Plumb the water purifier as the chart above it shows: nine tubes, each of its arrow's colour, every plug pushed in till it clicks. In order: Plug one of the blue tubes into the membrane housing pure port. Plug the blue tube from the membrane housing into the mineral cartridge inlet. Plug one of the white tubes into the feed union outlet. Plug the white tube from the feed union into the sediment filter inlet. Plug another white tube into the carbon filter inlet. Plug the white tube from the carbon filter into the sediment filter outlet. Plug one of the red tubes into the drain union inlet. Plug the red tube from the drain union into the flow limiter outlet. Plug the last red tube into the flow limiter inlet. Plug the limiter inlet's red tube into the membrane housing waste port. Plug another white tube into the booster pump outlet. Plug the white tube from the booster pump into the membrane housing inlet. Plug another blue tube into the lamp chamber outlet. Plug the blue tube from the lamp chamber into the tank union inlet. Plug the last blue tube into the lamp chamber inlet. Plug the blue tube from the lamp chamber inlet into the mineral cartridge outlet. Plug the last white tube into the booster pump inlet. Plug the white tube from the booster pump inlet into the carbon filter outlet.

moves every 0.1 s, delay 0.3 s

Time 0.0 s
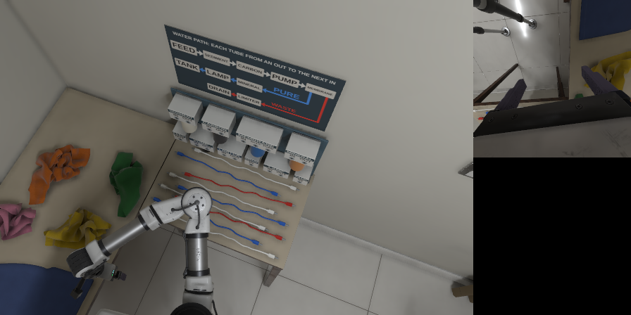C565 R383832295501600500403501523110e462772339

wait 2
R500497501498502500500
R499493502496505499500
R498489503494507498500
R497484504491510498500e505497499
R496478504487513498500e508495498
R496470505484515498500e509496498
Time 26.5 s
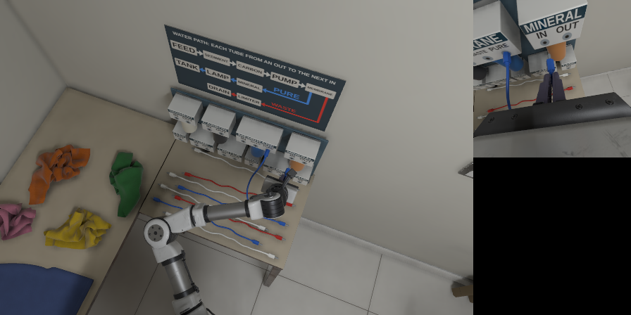C565 R535813375527571565592501462005e433796323

hold
hold
R500501504501499499500
R501502507503498498500
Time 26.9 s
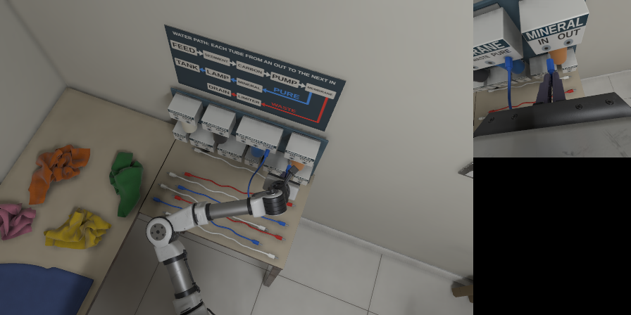C565 R535812377526571566593501462005e434795323

R502501508
R503500508501499500500
R503500509
R504500510
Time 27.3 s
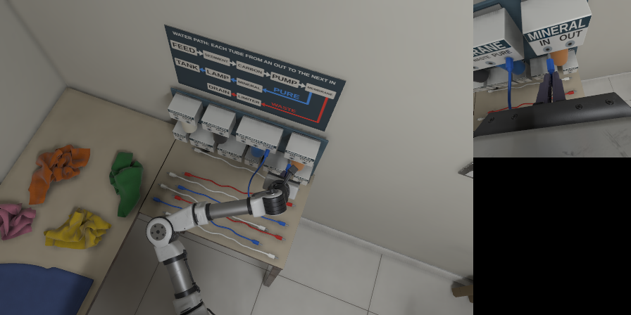C565 R536813378526569567593500464005e434796323

R504500511
R504500512
R504500514
R505500514
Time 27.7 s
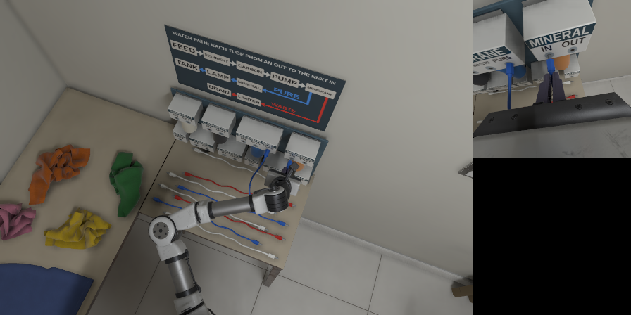C565 R537813382525569568594500465005e436796324

R504501513
R503502510
R502501510
hold
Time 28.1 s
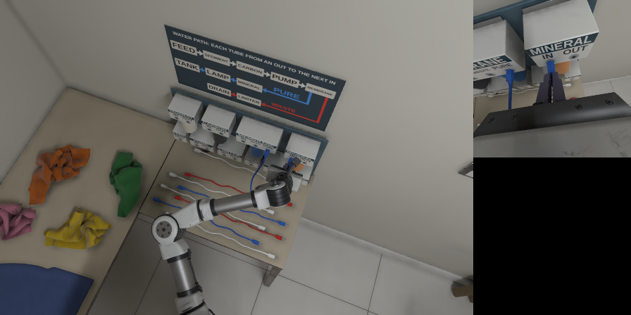C565 R539813385525570567593501464005e439796325

hold
R500502503
R497502497502500499514
R498501498
hold
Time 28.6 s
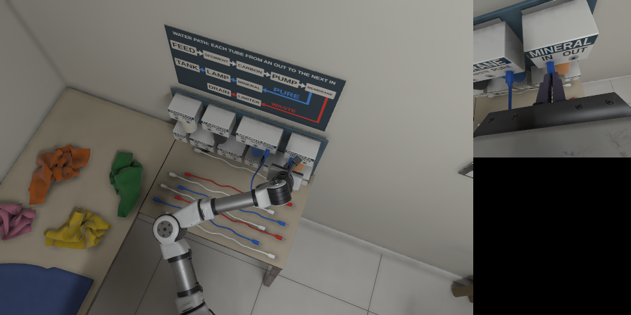C565 R539813385525570567593501464005e439796326

hold
R500500499
R498497495500498500500
R494492492500496500500
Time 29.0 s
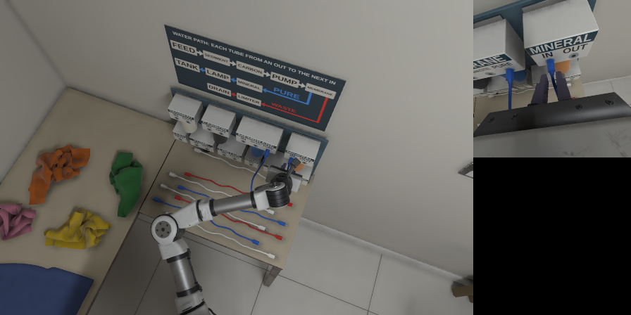C565 R538813385526569568593501464019e438796325

R484485487500493500500
R472481484500489500500
R459483487500485500500
R450489492499482500500
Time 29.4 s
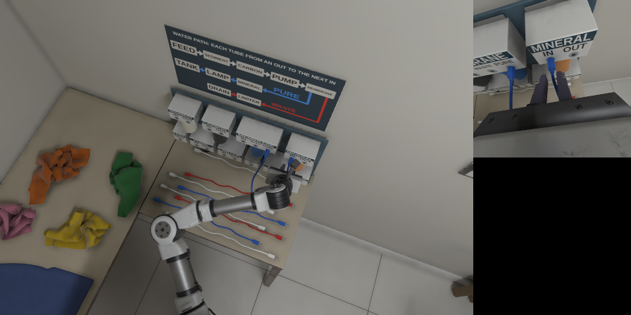C565 R536811382523569569595500468019e436793324

R445497499499480500500
R443504504499480500500
R443511507499480500500
R444517509499480501500
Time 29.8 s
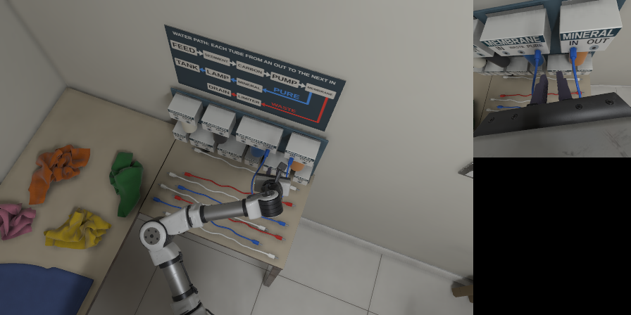C565 R518805377507569572600500490019e427788317

R446521510500480501500
R448525511500480500500
R449529511499480500500
R451532511499480500500
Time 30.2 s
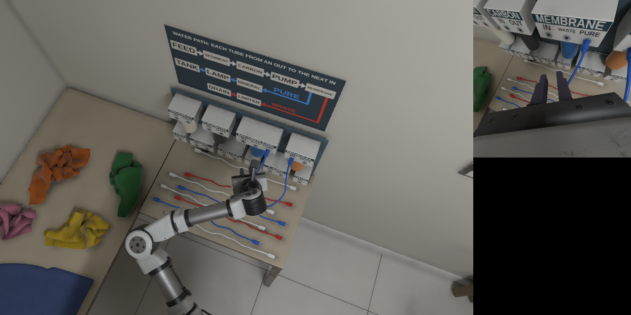C565 R494810380486569571598500520019e417790312

R454534511500480500500
R457536510500480500500e494504496
R459538510499480500500e496502497
R460539510499480500500
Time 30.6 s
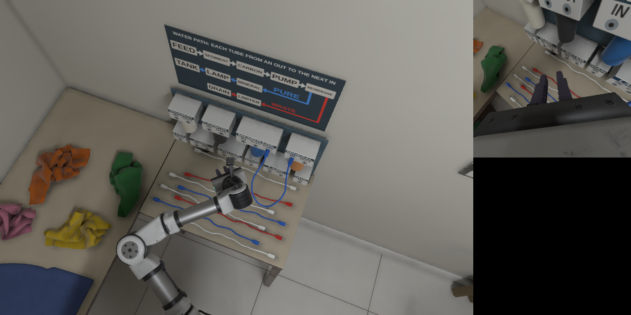C565 R475821384468570564590500544019e413794309

R463542510500481500500
R466543510500481500500e503514507
R469545510500480500500e508508509
R471544511500481500500e510512511
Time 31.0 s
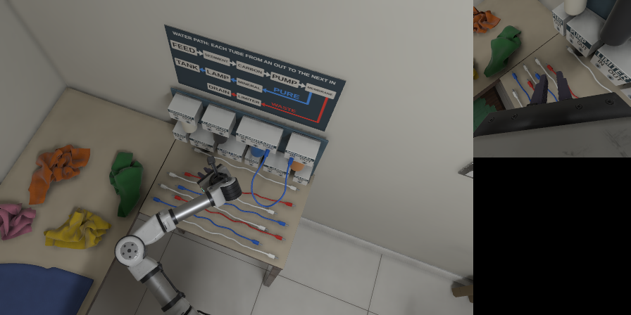C565 R457837389451571551573500568019e411797308

R476542511500484500500e510520512
R482536511500486500500e509523511
R489526508500491500500
R494516506500495500500
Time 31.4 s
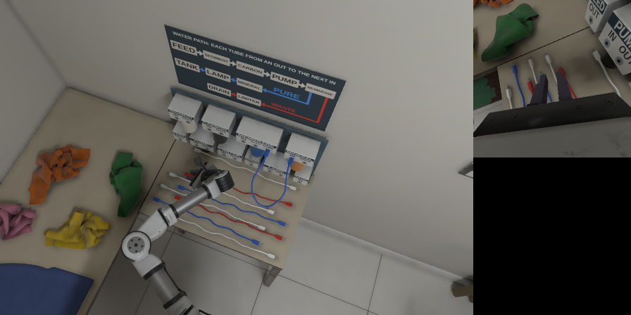C565 R442858394438571533548500588019e414805313

R498507503
hold
hold
hold
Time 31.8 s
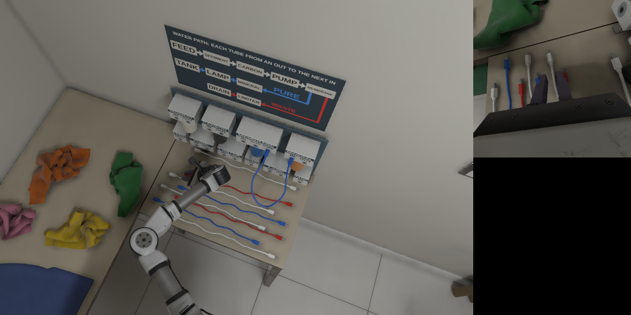C565 R437868397434571525536501593019e417811316

R497501501
R493504503
R487508504
R482511505
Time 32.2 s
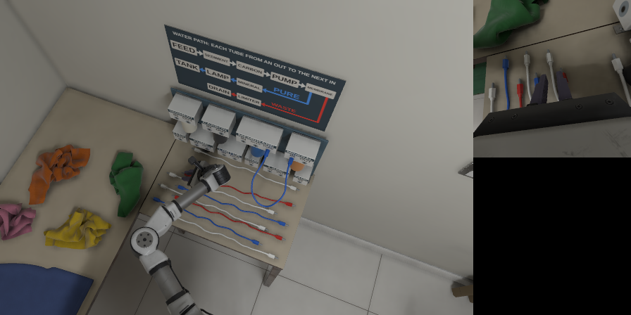C565 R437869397434571526537500593019e417811316

R481514505
R484516505
R490514504
R496510502
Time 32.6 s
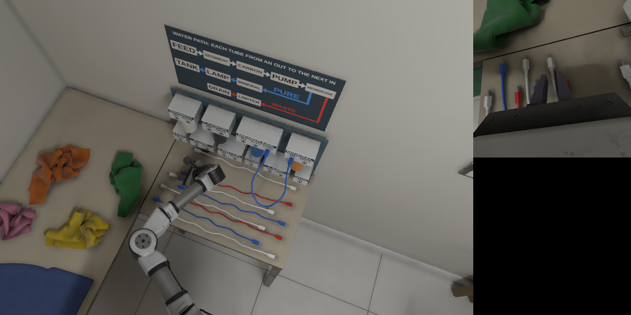C565 R431872399434571525537501593019e415812315

R499504500
R500501500
hold
R500501500500500500481
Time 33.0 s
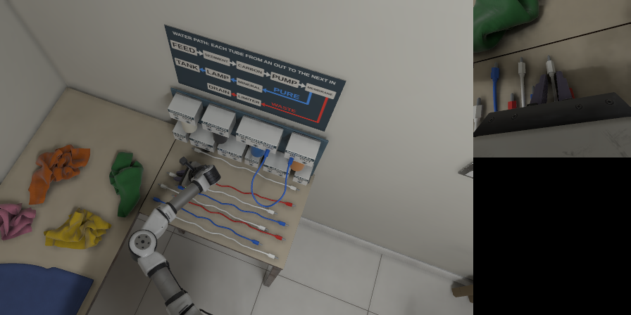C565 R428877400434571526537500593019e414815314

hold
hold
hold
hold
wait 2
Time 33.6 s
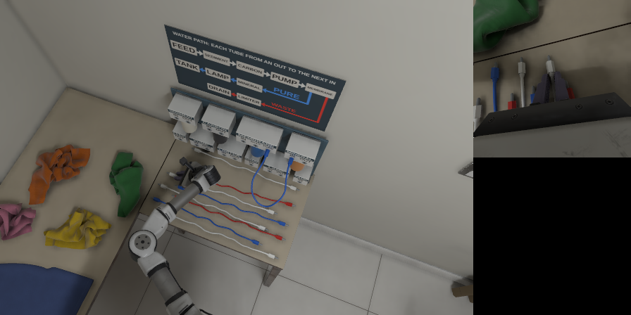C565 R428877400434571526537500593006e414815314

hold
R500496501500501500500
R500490501500503500500
R500483503500507499500
R500479505499511499500
R501478507499514499500
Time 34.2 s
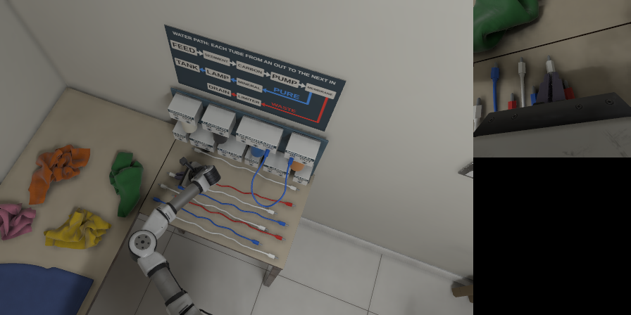C565 R428877400434571526537500593004e414815314

R501479508499517498500
R501482508499518498500
R501485508499518498500
R501487508499518498500
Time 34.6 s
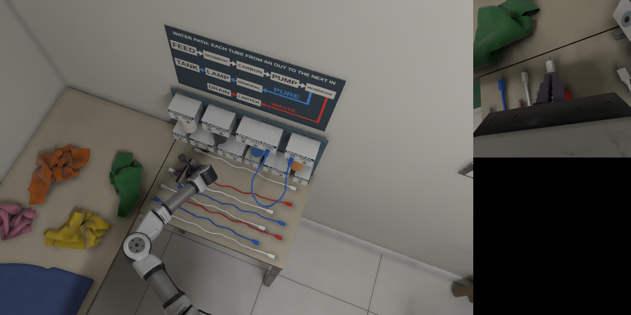C565 R428868403441572537553500585004e409808309

R501488508499518499500
R501489507499519499500
R500491507499519499500
R499493506499518499500
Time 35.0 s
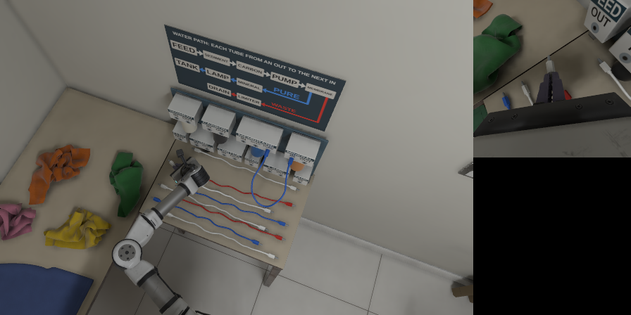C565 R429862406453574548572500570004e404805305

R500493506500518499500
R500494506500518499500
R499495506500518500500
R499496505500519500500
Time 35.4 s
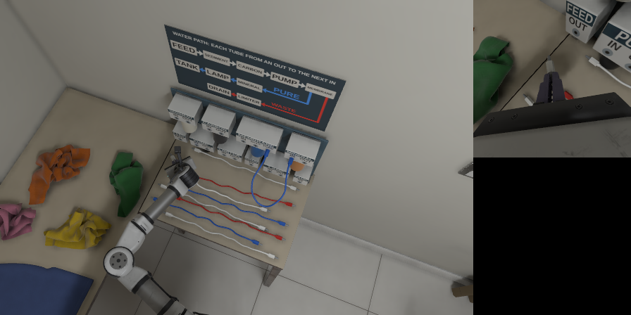C565 R429857409470575559589500545004e398804297

R498497505500519500500
R497499505501518500500
R497500504501518500500
R497501504502518500500
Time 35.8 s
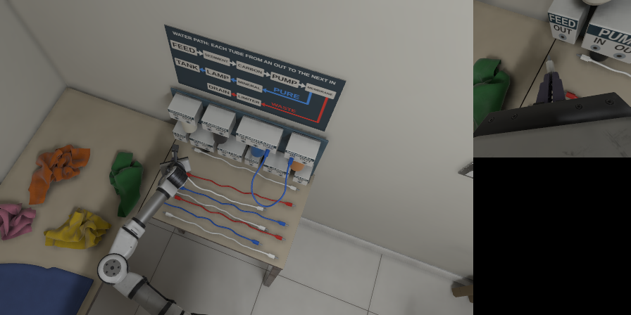C565 R429856411485575564597500522004e396805293

R495503505503518500500
R494506506504518499500
R494508507505518499500
R496509511505515499500
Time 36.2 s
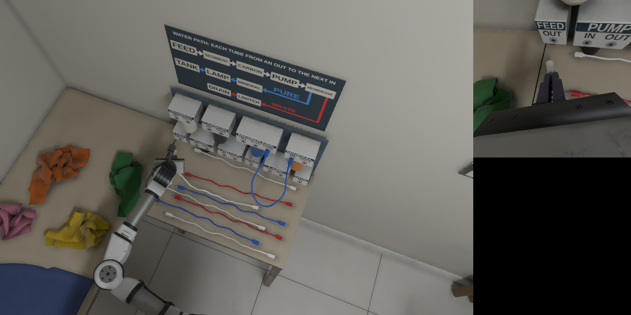C565 R427855413503574567600500496004e393809290

R499509515504512499500
R503506516503508499500
R504503512502505500500
R503501506
